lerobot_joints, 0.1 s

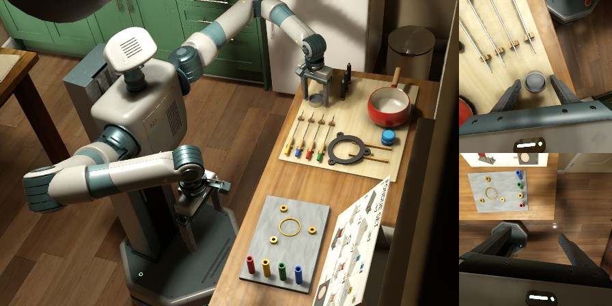R joints -25 133 42 105 130 -88 39, 501 -343 340, 0 0 -100, 0 -100 0, 128. L joints 98 86 -103 117 -92 85 -66, 441 519 30, 0 0 -100, -99 13 0, 80. Torso joints 623. Base. Camera 1125 -1001 1588, -41 54 -74, 87 48 -13
{"right_j1.pos": -24.5, "right_j2.pos": 133.3, "right_j3.pos": 41.9, "right_j4.pos": 104.9, "right_j5.pos": 129.6, "right_j6.pos": -88.2, "right_j7.pos": 39.0, "right_grip.pos": 100, "left_j1.pos": 97.6, "left_j2.pos": 85.8, "left_j3.pos": -102.8, "left_j4.pos": 117.0, "left_j5.pos": -92.0, "left_j6.pos": 84.8, "left_j7.pos": -66.0, "left_grip.pos": 63, "t1.pos": 622.9, "forward.pos": 0.0, "left.pos": 0.0, "turn_left.pos": 0.0}

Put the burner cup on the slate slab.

{"right_j1.pos": -24.5, "right_j2.pos": 133.3, "right_j3.pos": 41.9, "right_j4.pos": 104.9, "right_j5.pos": 129.6, "right_j6.pos": -88.2, "right_j7.pos": 39.0, "right_grip.pos": 100, "left_j1.pos": 97.5, "left_j2.pos": 85.7, "left_j3.pos": -102.9, "left_j4.pos": 116.9, "left_j5.pos": -92.0, "left_j6.pos": 84.7, "left_j7.pos": -66.1, "left_grip.pos": 31, "t1.pos": 622.9, "forward.pos": 0.0, "left.pos": -0.1, "turn_left.pos": 0.0}
